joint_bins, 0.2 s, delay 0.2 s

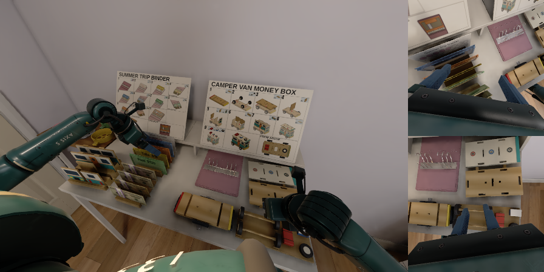R joints 26 34 -48 136 -156 100 48, 379 -117 125, 47 12 -87, 25 -97 1, 33. L joints 22 66 -15 109 -101 77 -13, 469 346 185, 38 -31 -87, -60 -80 2, 110. Torso joints 393. Base. Head 16 39. Camera 112 24 573, 75 22 -62, 28 -96 0

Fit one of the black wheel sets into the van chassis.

157 111 75 117 126 140 190 64 128 128 128 128 128 128 128 255 128 128 128 128 128 128
